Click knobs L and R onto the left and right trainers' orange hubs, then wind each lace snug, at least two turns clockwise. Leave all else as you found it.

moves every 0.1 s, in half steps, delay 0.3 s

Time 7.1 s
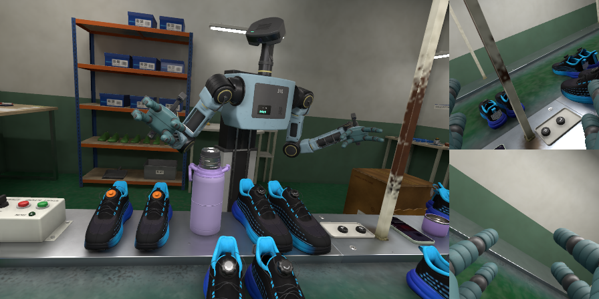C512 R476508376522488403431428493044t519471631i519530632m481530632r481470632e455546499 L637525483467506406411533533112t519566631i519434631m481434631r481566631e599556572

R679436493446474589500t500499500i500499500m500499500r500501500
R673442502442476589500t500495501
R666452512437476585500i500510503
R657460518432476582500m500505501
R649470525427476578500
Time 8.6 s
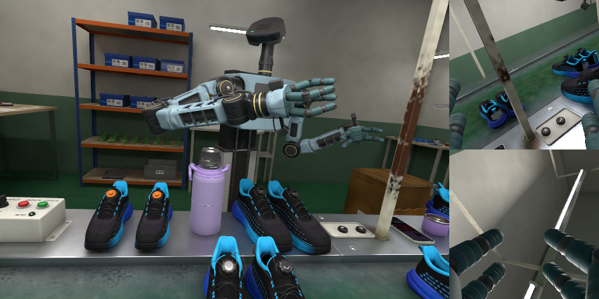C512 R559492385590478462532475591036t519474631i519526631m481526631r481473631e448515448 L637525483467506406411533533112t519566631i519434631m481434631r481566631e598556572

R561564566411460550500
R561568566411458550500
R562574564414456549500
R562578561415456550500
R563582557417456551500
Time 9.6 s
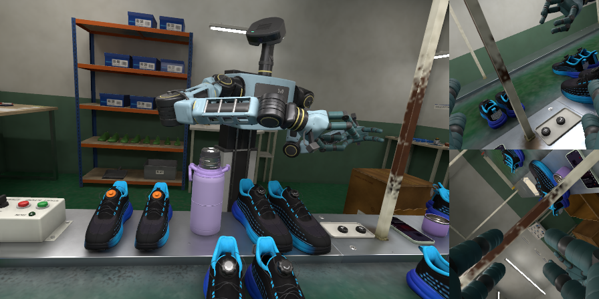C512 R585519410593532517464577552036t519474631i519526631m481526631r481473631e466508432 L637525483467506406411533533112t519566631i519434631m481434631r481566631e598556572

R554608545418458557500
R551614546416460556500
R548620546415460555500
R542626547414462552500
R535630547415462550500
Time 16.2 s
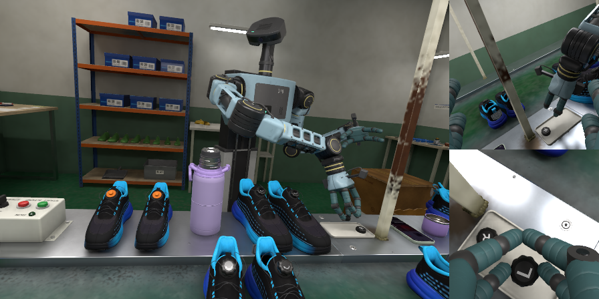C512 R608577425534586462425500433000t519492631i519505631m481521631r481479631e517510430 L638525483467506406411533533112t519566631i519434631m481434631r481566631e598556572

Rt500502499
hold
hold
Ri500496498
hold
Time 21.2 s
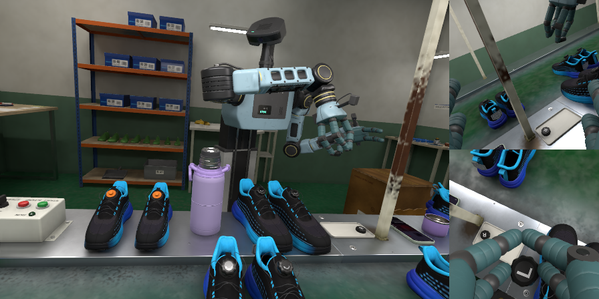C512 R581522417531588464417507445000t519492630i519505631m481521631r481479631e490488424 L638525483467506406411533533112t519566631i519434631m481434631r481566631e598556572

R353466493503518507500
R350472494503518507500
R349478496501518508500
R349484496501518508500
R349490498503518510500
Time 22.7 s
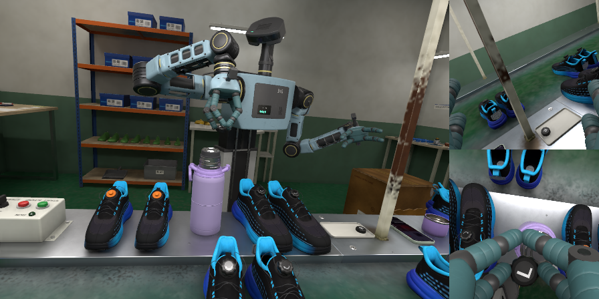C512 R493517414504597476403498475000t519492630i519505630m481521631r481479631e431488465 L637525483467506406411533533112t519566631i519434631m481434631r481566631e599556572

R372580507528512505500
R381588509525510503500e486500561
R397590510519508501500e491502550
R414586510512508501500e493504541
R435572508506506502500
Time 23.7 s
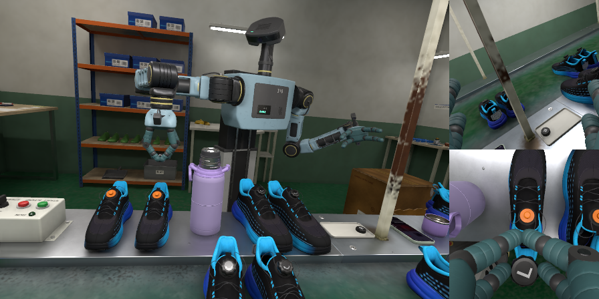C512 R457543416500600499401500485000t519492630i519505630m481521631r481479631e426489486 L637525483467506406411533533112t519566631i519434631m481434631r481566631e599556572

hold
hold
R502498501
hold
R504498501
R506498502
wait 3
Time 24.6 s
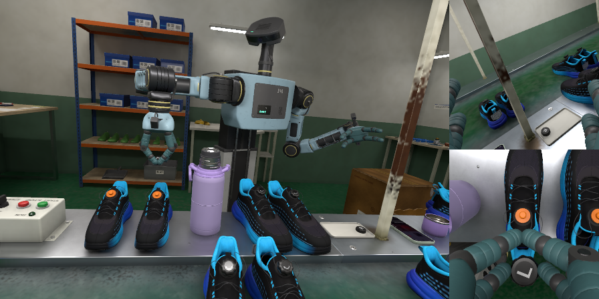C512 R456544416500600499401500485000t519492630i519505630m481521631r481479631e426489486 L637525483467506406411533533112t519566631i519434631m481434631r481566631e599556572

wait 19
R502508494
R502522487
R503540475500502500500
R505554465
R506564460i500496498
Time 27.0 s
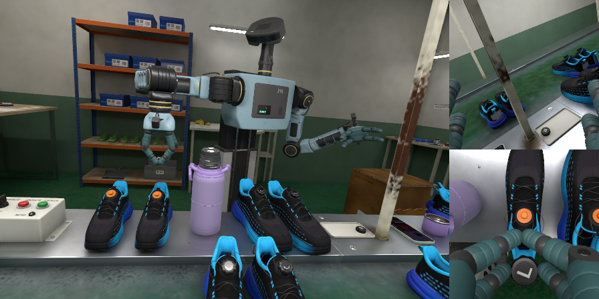C512 R457545415500600499401500485000t519492630i519505630m481521631r481479631e426489485 L637525483467506406411533533112t519566631i519434631m481434631r481566631e599556572

R507568459i500496498
R505566465i500496499e507506456
R504560473498502499500e505508465
R504548488e503506478
R501538498e501502488
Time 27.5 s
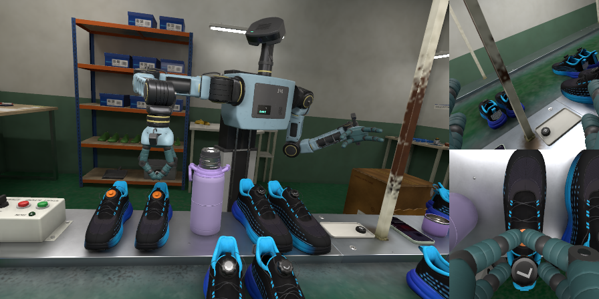C512 R458557407500600500401500486000t519492630i519505630m481521631r481479631e427489477 L637525483467506406411533533112t519566631i519434631m481434631r481566631e599556572

R501526506e500500497
R499518509e497500500
R500512510e498500503
R501508508e499500504
R501506506e497500500
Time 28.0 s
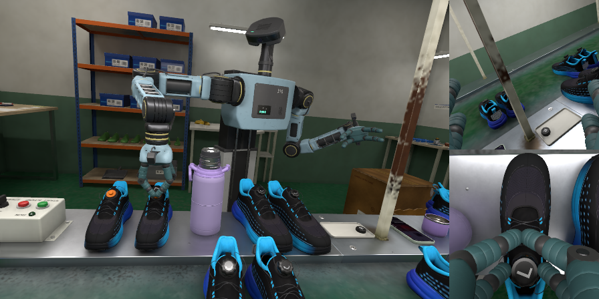C512 R458565406501600500401501487000t519492630i519505631m481521631r481479631e428490474 L637525483467506406411533533112t519566631i519434631m481434631r481566631e599556572

Re500500500
R500500503
hold
hold
hold
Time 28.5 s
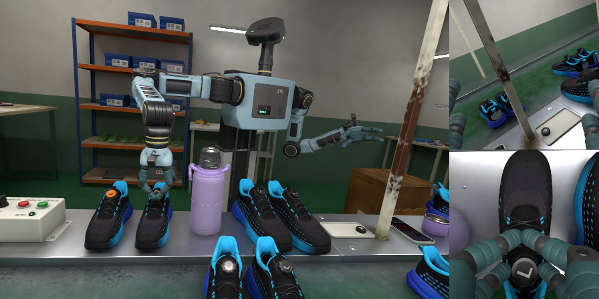C512 R458566407501600499401501487000t519492630i519505631m481521631r481480631e428490474 L637525483467506406411533533112t519566631i519434631m481434631r481566631e599556572

hold
R500498503
hold
hold
R500498503
hold
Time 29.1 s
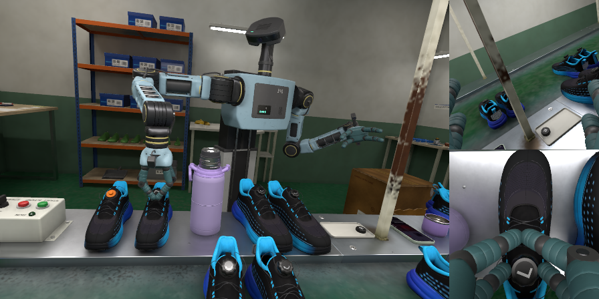C512 R458566407501600499401501487000t519492630i519505631m481521631r481480631e428490474 L637525483467506406411533533112t519566631i519434631m481434631r481566631e599556572

hold
hold
Ri500497498
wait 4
Ri500497499
Rt500497500i500503500m500497499r500503499
Rt500488501i500514501m500501499r500498499
Rt500483501i500521501m500504500r500495500
Rt500486501m500504500r500495500
Rt500492500
hold
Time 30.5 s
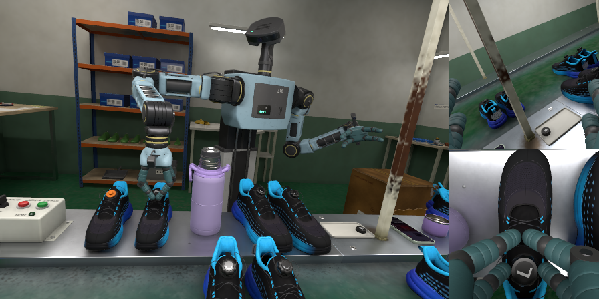C512 R458566407501600499401501487018t519481631i519516631m481522631r481477631e428490475 L637525483467506406411533533112t519566631i519434631m481434631r481566631e599556572

Rt500499500
Rt500501500i500500499
R501494498
R501488496
R501480491
R504476488502500501500i500500501
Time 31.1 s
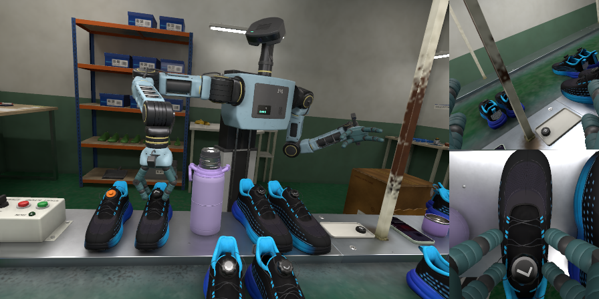C512 R458566407501600499401501487036t519474631i519526631m481525631r481474631e428490475 L637525483467506406411533533112t519566631i519434631m481434631r481566631e599556572

hold
R503488495
hold
hold
hold
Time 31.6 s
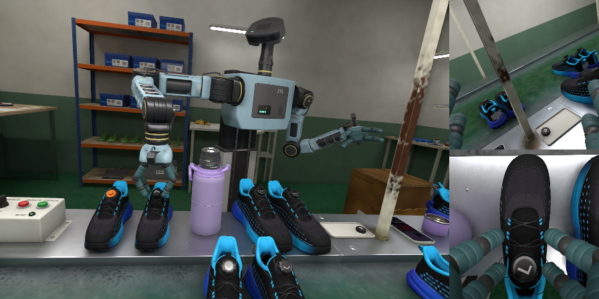C512 R458563405500600500401500487035t519474631i519526631m481525631r481474631e428490473 L637525483467506406411533533112t519566631i519434631m481434631r481566631e599556572

R499500502t500505500i500494500m500495500r500505500
R499502502
Rt500506500i500494500m500495500r500505500
R500502503t500506500i500494500m500495500r500505500
R500502503t500506500i500494500m500495500r500505500
Rt500506500i500494500m500495500r500505500
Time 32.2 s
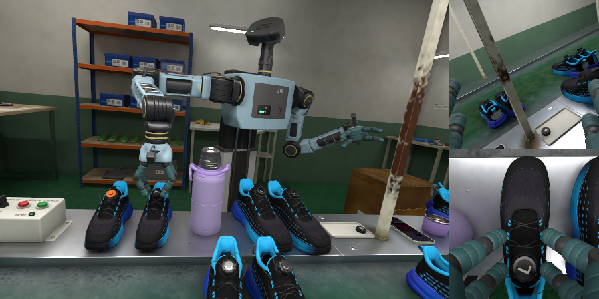C512 R458563405500600500401500487026t519479631i519521631m481521631r481478631e428490473 L637525483467506406411533533112t519566631i519434631m481434631r481566631e599556572

R502502504t500506500i500494500m500495500r500505500
Rt500506500i500494500m500495500r500505500
R502502504t500506500i500494500m500495500r500505500
R499502504t500506500i500494500m500495500r500505500
R499504509t500505500i500494500m500495500r500505500
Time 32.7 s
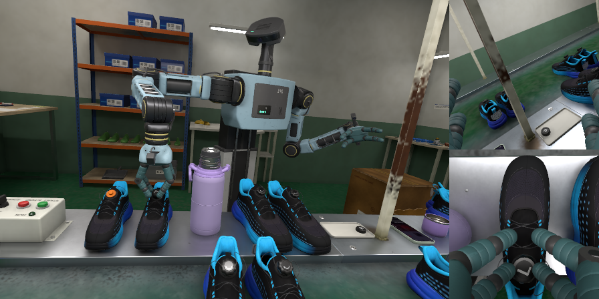C512 R458564405500600500401500487009t519488631i519513631m481515631r481485631e428490473 L637525483467506406411533533112t519566631i519434631m481434631r481566631e599556572

R499508512m500495500r500505500
R498510516m500495500r500505500
R498512516t500503498i500496498m500498499r500502499
R498512516t500505498i500492497m500495498r500504498
R500514514t500505498r500505498
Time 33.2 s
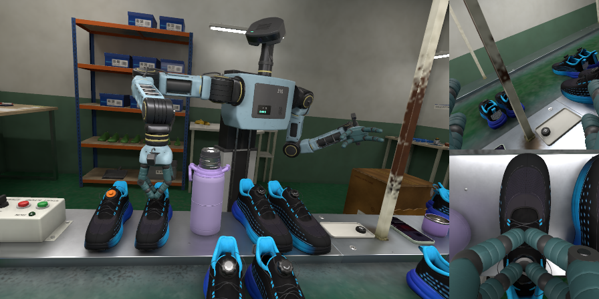C512 R458565406500600500401500487000t519494632i519507632m481507631r481492631e428490474 L637525483467506406411533533112t519566631i519434631m481434631r481566631e599556572

R501516513i500492497
R501520508m500496498
R501522506e500506497
R499528504e499506494
R499530504t500504498i500493497r500503499e498506496
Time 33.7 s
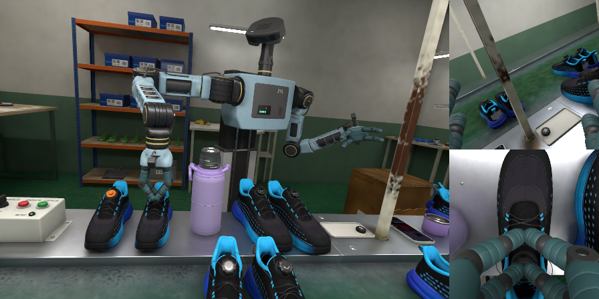C512 R458567408500600500401500487000t519494632i519507632m481506631r481494631e428489475 L637525483467506406411533533112t519566631i519434631m481434631r481566631e599556572

R499532504e501504498
hold
Ri500494497
R497522505t500503498
R497512505
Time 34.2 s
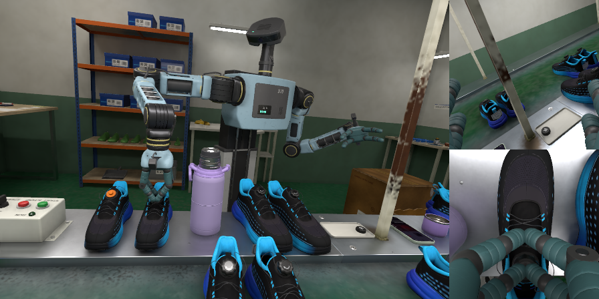C512 R458568408500600501401500487000t519494631i519507632m481508629r481495629e428490474 L638525484467506406411533533112t519566631i519434631m481434631r481566631e599556572

R497504505
R498494503
R500488497i500495497
R501480491
R503472482t500503499
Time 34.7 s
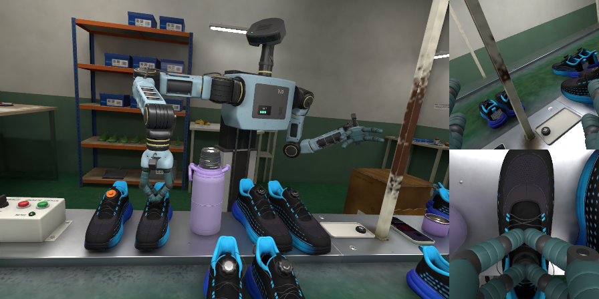C512 R458568408500600501401500487000t519494631i519506632m481507630r481494630e428490474 L637525483467506406411533533112t519566631i519434631m481434631r481566631e599557572

R505470479
R504478483i500495498
R503486490
Rt500502498
hold
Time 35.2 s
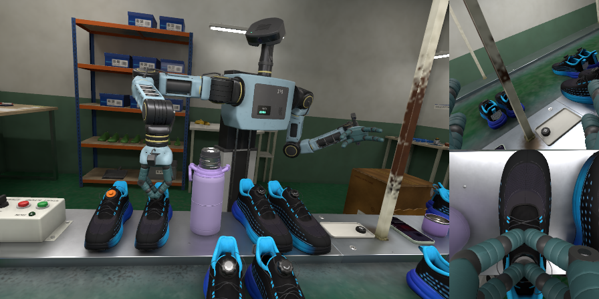C512 R458564406500600500401500487000t519494631i519506631m481506630r481493631e428490473 L637525483467506406411533533112t519566631i519434631m481434631r481566631e599557572

Ri500496498
hold
R500498500t500502499r500503498
R503492485500498500500t500496500i500503499m500502499r500498499
R505482465497496500500t500485502i500515501m500513501r500487501
R518470439494492501500t500479501i500522501m500519501r500481501
R531460422492490501500m500517501r500483501
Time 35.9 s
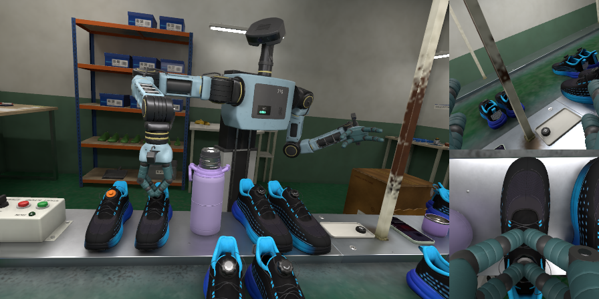C512 R458563404500600500401500487000t519492630i519507631m481507630r481493630e429490472 L637525483467506406411533533112t519566631i519434631m481434631r481566631e599557572

R554452413486488500500
R576444417480484501500
R600442431474482499500i500501500
R615442449470480498500t500501500
R627444470466478496500
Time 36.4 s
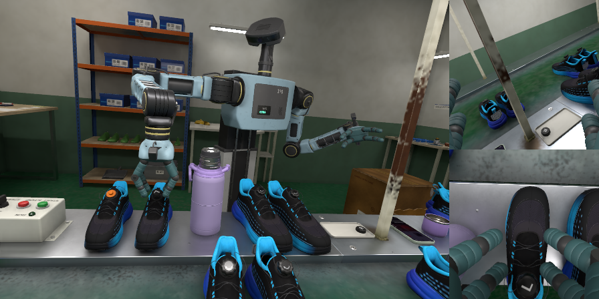C512 R463557391500600496402499481040t519472631i519528632m481525631r481474632e433490461 L637525483467506406411533533112t519566631i519434631m481434631r481566631e599557572

R632448486465478495500
R638454502464476492500i500499500
R638460512464474492500t500501500
R640466524468472490500
R640468531471472489500
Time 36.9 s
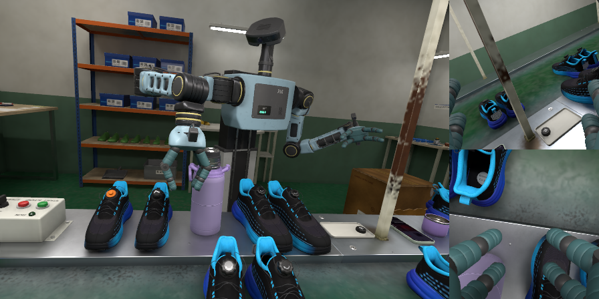C512 R486546382504597476405496468039t519473631i519528632m481526631r481473631e437490455 L637525483467506406411533533112t519566631i519434631m481434631r481566631e599557572

R638474537475472490500
R639478540480472491500
R638484544486470492500e543494450 Le500498500
R637488548491470491500
R636494550496470495500
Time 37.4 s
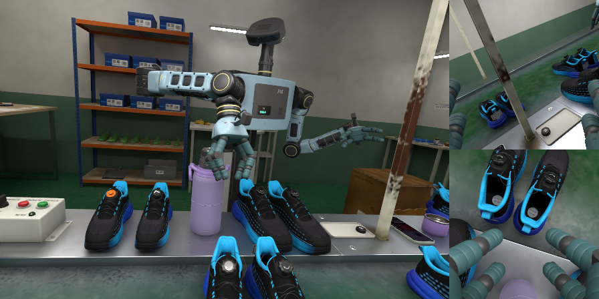C512 R516539387516589457413493451038t519473631i519527632m481526631r481473631e441490449 L637525483467506406411533533112t519566631i519434631m481434631r481566631e599557572

R635500554498470496500
R634506556500470497500
R633512558500470497500
R632518559500470497500
R629524560500470497500
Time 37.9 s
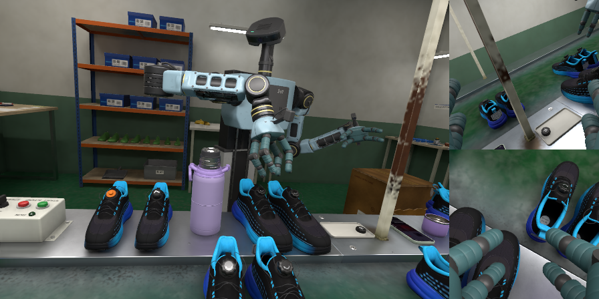C512 R541538395527587458423493437038t519473631i519527632m481526631r481473631e454489437 L637525483467506406411533533112t519566631i519434631m481434631r481566631e599556572

R628532559500470497500
R626538560500470497500e605512462
R623548558500470493500e600514470
R620554558501470491500e594526478
R616564558502472484500e588536486
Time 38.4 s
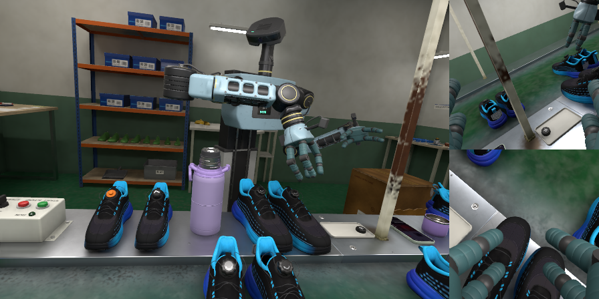C512 R566543406535586464437494423038t519473631i519527632m481526631r481473631e473491427 L637525483467506406411533533112t519566631i519434631m481434631r481566631e598556572

R612570557501472481500
R607578556501474478500
R603582556501474478500
R599588553498478479500
R593592552496480482500
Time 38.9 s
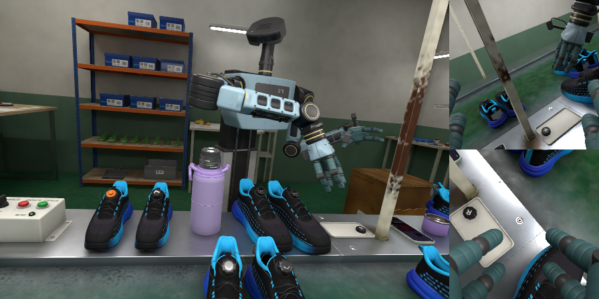C512 R590554418547584473452498412038t519473631i519527632m481526631r481473631e491497424 L638525483467506406411533533112t519566631i519434631m481434631r481566631e598556572

R584588547493484485500
R573580542493486490500
R557566533
R540550526495494497500
R521532515
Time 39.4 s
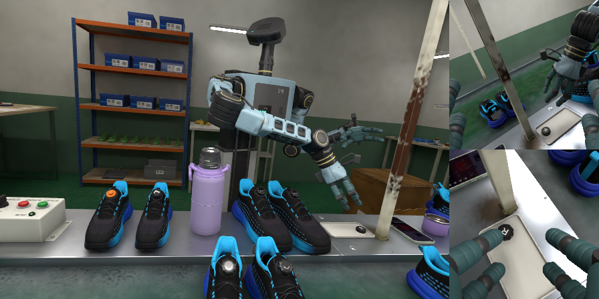C512 R609571428560577479465501406038t519473631i519527632m481526631r481473631e505509427 L638525483467506406411533533112t519566631i519434631m481434631r481566631e598556572

R510516507
hold
hold
hold
hold
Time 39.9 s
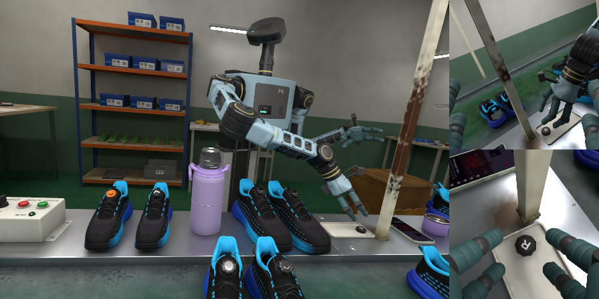C512 R616579432562576479468500405038t519473631i519527632m481526631r481473631e511514430 L638525483467506406411533533112t519566631i519434631m481434631r481566631e598556572

hold
R496500499
hold
R496500499
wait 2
R507504497
R517512493
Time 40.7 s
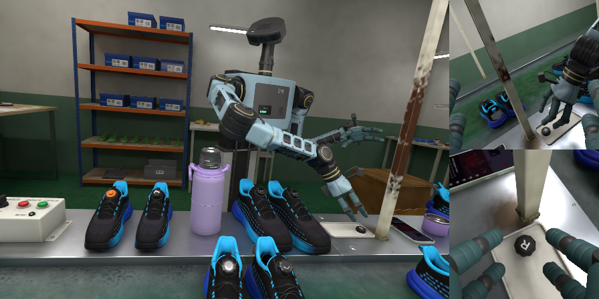C512 R616580432562575479468500405038t519473631i519527632m481526631r481473631e511514430 L638525483467506406411533533112t519566631i519434631m481434631r481566631e598556572

R533524489
R542532486
R536536487
R526534491
R513528495
R507520497
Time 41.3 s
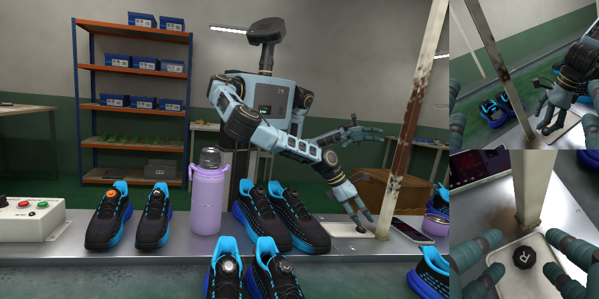C512 R622584430562576479468500405038t519473631i519527632m481526631r481473631e517516433 L638525483467506406411533533112t519566631i519434631m481434631r481566631e598556572

hold
hold
hold
hold
hold
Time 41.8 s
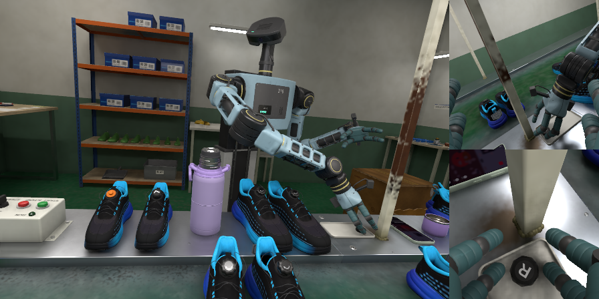C512 R624588429562576479468500405038t519473631i519527632m481526631r481473631e519518435 L638525483467506406411533533112t519566631i519434631m481434631r481566631e598556572

R497502500t500505500i500493500m500494500r500506500
R499504502
R499504502t500505500i500493500m500494500r500506500
R499502502t500505500i500493500m500494500r500506500
Rt500505500i500493500m500499500r500501500
Rt500505499i500493499
Rt500505500i500493499
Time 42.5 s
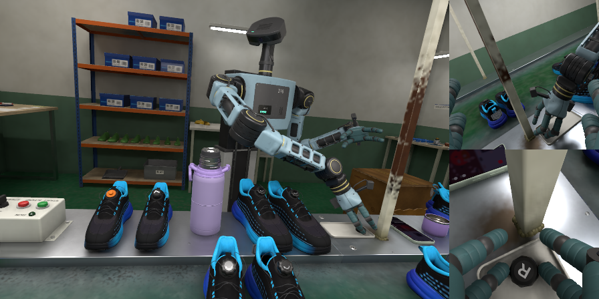C512 R624589429562575479468500405024t519480631i519519632m481521632r481478632e519518435 L638525483467506406411533533112t519566631i519434631m481434631r481566631e598556572

Rt500505500i500494499
Rt500504500i500495500
Rt500505500i500495500
Rt500505500i500496500
Rt500505500i500495500
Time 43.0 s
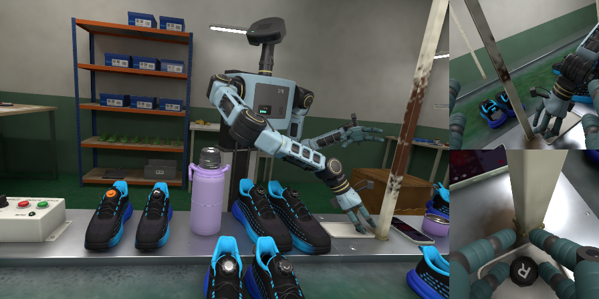C512 R624589429562576479468500405008t519487631i519511631m481521632r481478632e520518435 L638525483467506406411533533112t519566631i519434631m481434631r481566631e598556572

Rt500505500
Rt500501499i500498499m500496499r500504499
Rt500502498i500496497m500493498r500507498
hold
R497496500t500502499i500496498
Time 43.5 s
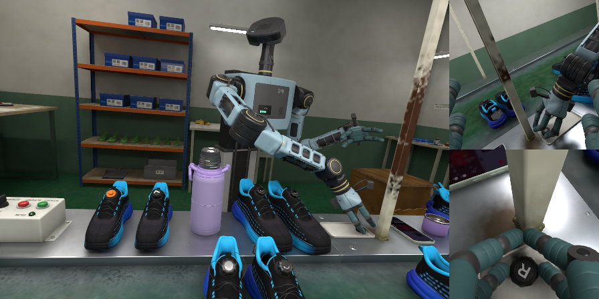C512 R624589429562576479468500405000t519492630i519505630m481520631r481479631e520518435 L638525483467506406411533533112t519566631i519434631m481434631r481566631e598556572

R497488500
R496474502
R493458503
R484446506e481468479
R477436508
R471438509
R471444509
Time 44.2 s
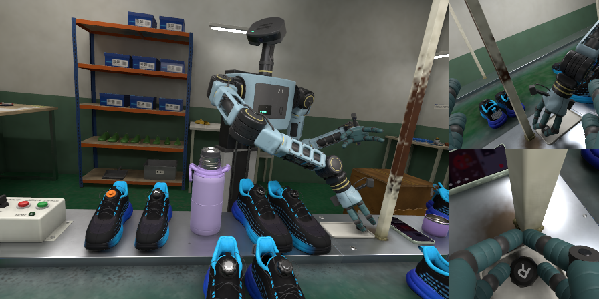C512 R624584429562575479468500405000t519492630i519505630m481520631r481479631e518516433 L638525483467506406411533533112t519566631i519434631m481434631r481566631e598556572

R477462508
hold
hold
hold
hold
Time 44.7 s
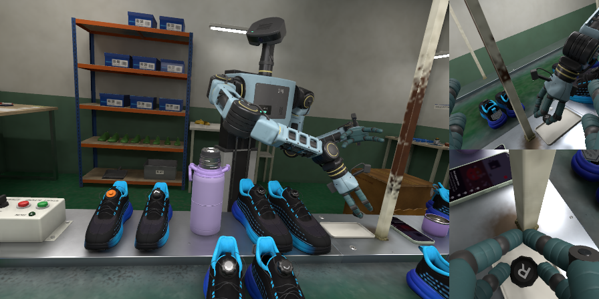C512 R619575430562575479468499405000t519492630i519505630m481520631r481479631e513511429 L638525483467506406411533533112t519566631i519434631m481434631r481566631e598556572

hold
hold
hold
hold
hold
R499498502
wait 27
R481488496503502500500
R463474491
R438458483504506501500
R419444477505508503500
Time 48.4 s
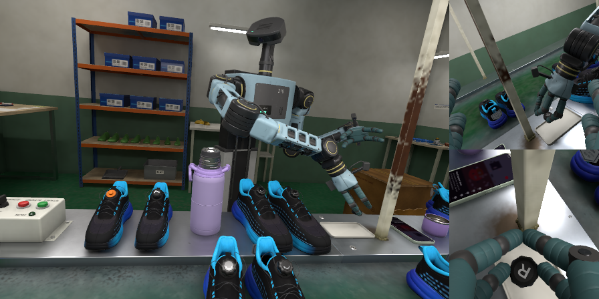C512 R619574431562576479468500405000t519492630i519505630m481520631r481479631e512511429 L638525483467506406411533533112t519566631i519434631m481434631r481566631e598556572

R402434472507510507500
R390426468506514512500
R381422467506516516500
R377420466503520520500
R376420468501522523500e414438500
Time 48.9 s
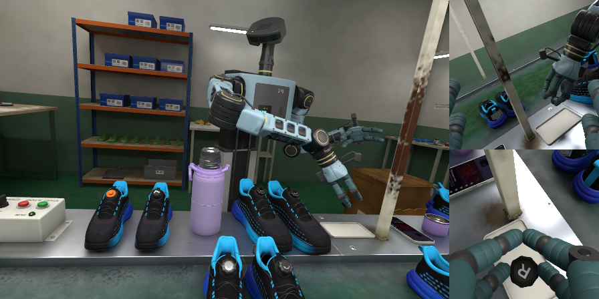C512 R604564426559578478463502407000t519492630i519505630m481520631r481479631e498504425 L638525483467506406411533533112t519566631i519434631m481434631r481566631e598556572

R376420468501524523500e417440507
R374422467499526522500
R373424469499528519500
R370428469500528514500
R367430469500528510500
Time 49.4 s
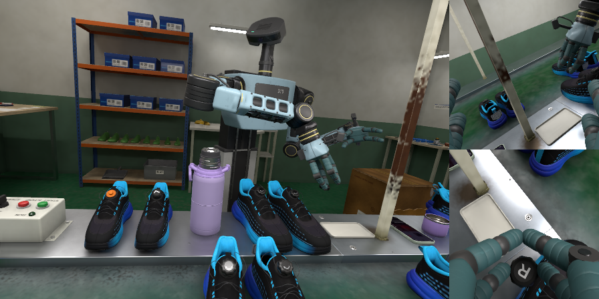C512 R577547418543585471448497414000t519492630i519505630m481520631r481479631e480493425 L638525483467506406411533533112t519566631i519434631m481434631r481566631e598556572

R367432469500528507500
R366434471501528506500
R365438473501528506500
R364440474502528504500
R360446476501528506500
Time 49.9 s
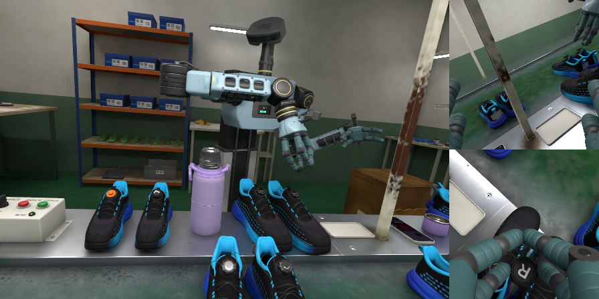C512 R552534412533587464434494425000t519492630i519505630m481520631r481479631e459488433 L637525483467506406411533533112t519566631i519434631m481434631r481566631e598556572

R359448478499530504500
R356454481499530504500
R355460483499530504500
R354466485499530504500e435520601
R352472488501530506500e447528602
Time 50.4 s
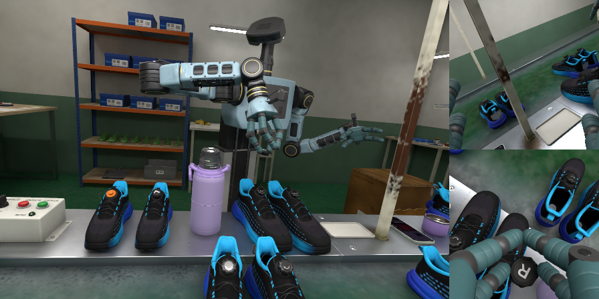C512 R525524406524588458421492439000t519492630i519505630m481520631r481479631e441488449 L637525483467506406411533533112t519566631i519434631m481434631r481566631e598556572

R349480491501530506500
R349488496501528506500
R348498500503528507500
R348506503507528507500e477524594
R351516507511528508500e484520584
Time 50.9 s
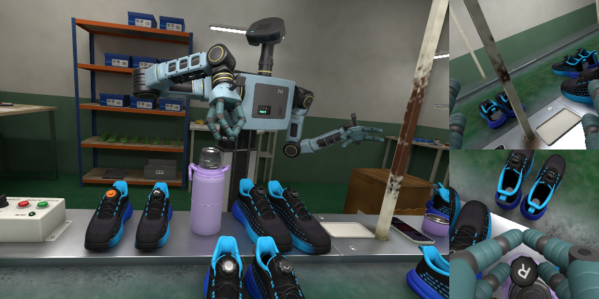C512 R496520404513588455411491455000t519492630i519505630m481520631r481479631e430492469 L637525483467506406411533533112t519566631i519434631m481434631r481566631e599556572

R351526509517526507500e491518572
R353534513521524505500
R354540516523524502500
R358548520524522500500
R360554521526520499500e500500542
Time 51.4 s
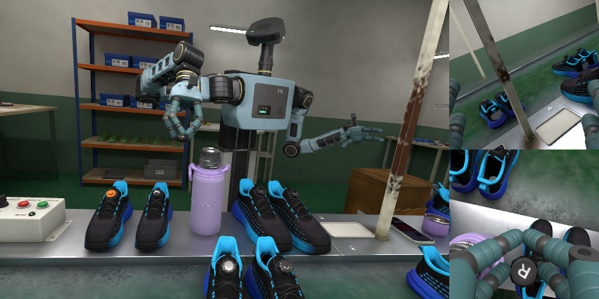C512 R467524405503592462405491470000t519492630i519505630m481520631r481479631e426496486 L637525483467506406411533533112t519566631i519434631m481434631r481566631e599557572

R363560523525518496500e501502537
R366564523522518493500e502506528
R378562524516516494500e503508524
R392556521512512496500
R414544517508508499500
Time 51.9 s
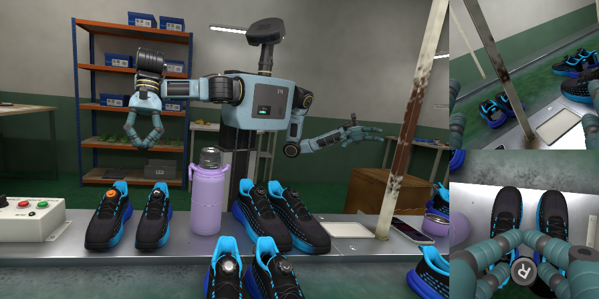C512 R440535409502597477402498481000t519492630i519505630m481520631r481479631e426497494 L637525483467506406411533533112t519566631i519434631m481434631r481566631e599556572

R434534514506506499500
R459520510
hold
hold
hold
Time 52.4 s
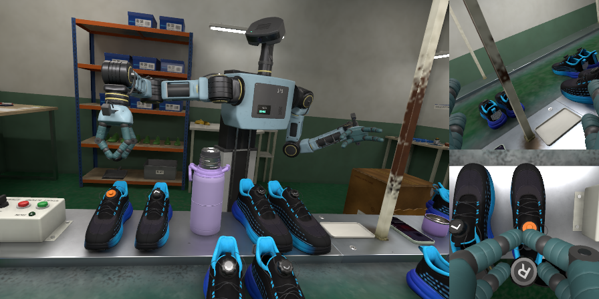C512 R426543411503598482401501486000t519492630i519505630m481520631r481479631e426498497 L637525483467506406411533533112t519566631i519434631m481434631r481566631e598556572

hold
hold
hold
R503498502
R506498502
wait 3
